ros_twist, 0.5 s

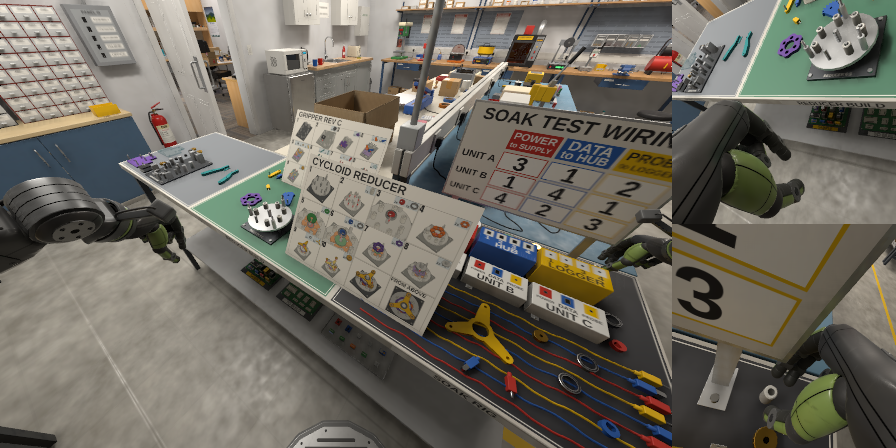R 481 -718 928, 16 16 -97, 70 -71 0, 28, tips 14 26 125, 24 68 126, 6 68 125, -10 40 66, -22 39 60. L 432 344 1032, 1 0 -100, -99 -13 -1, 12, tips 15 -28 125, 15 -66 126, 6 -44 74, -10 -40 66, -21 -39 59. Base. Head 0 41. Camera 105 -1 1397, 75 0 -66, 0 -100 0

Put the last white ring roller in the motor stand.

right_twist: {linear: {x: 0.012, y: -0.001, z: -0.053}, angular: {x: 0.00, y: 0.00, z: -0.04}}
right_gripper: {position: 0.028}
right_thumb: {thumb_x: 0.000, thumb_y: 0.000, thumb_z: 0.000}
right_index: {index_x: 0.000, index_y: 0.000, index_z: 0.000}
right_middle: {middle_x: 0.000, middle_y: 0.000, middle_z: 0.000}
right_ring: {ring_x: 0.000, ring_y: 0.000, ring_z: 0.000}
right_little: {little_x: 0.000, little_y: 0.000, little_z: 0.000}
left_twist: {linear: {x: 0.001, y: 0.000, z: -0.001}, angular: {x: 0.00, y: 0.00, z: 0.00}}
left_gripper: {position: 0.011}
left_thumb: {thumb_x: 0.000, thumb_y: 0.000, thumb_z: 0.000}
left_index: {index_x: 0.000, index_y: 0.000, index_z: 0.000}
left_middle: {middle_x: 0.000, middle_y: 0.000, middle_z: 0.000}
left_ring: {ring_x: 0.000, ring_y: 0.000, ring_z: 0.000}
left_little: {little_x: 0.000, little_y: 0.000, little_z: 0.000}
cmd_vel: {linear: {x: 0.000, y: 0.000}, angular: {z: 0.000}}
head: {pan: 0.00, tilt: 0.00}
